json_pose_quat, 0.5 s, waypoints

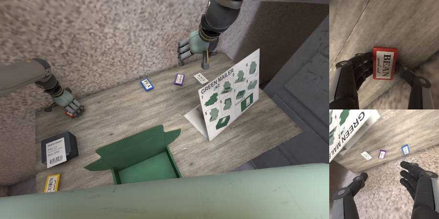R 588 -166 1147, 42 5 -91, 0 100 5, 76, tips 0 -48 145, 23 46 146, 0 46 146, -23 46 146. L 616 453 820, 0 0 -100, 58 81 0, 52, tips 0 36 145, 23 -34 147, 0 -34 146, -23 -34 147. Base. Head -6 58. Camera 125 -6 1540, 52 -5 -85, -10 -100 0
{"right": {"position": [0.588, -0.166, 1.147], "rotation": [0.215, 0.004, 0.976, 0.025], "gripper": 0.076, "thumb": [0.000, -0.048, 0.145], "index": [0.023, 0.046, 0.146], "middle": [0.000, 0.046, 0.146], "ring": [-0.023, 0.046, 0.146]}, "left": {"position": [0.616, 0.453, 0.820], "rotation": [0.000, -0.304, -0.953, -0.003], "gripper": 0.052, "thumb": [0.000, 0.036, 0.145], "index": [0.023, -0.034, 0.147], "middle": [0.000, -0.034, 0.146], "ring": [-0.023, -0.034, 0.147]}, "base": [0.000, 0.000, 0.000], "head": [-0.100, 1.018]}

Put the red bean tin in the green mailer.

{"left": {"gripper": 0.034, "thumb": [0.000, 0.021, 0.142], "index": [0.023, -0.026, 0.146], "middle": [0.000, -0.026, 0.145], "ring": [-0.023, -0.026, 0.146]}, "head": [-0.103, 1.018]}
